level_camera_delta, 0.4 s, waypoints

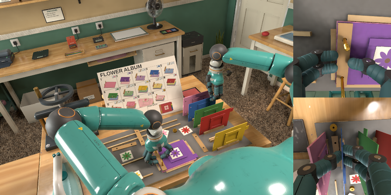R 262 630 827, -1 100 1, 35 1 -94, 0, tips 0 -6 145, 12 7 146, -12 7 146. L -21 735 559, 3 100 2, 94 -4 34, 14, tips 0 17 130, 12 -14 130, -12 -14 131. Base. Camera 1638, -6 59 81, 100 10 0

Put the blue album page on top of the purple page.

R500479500500500500500t500523486i500484492m500483491 L500500500t500501501i500499500m500499500 B500500500
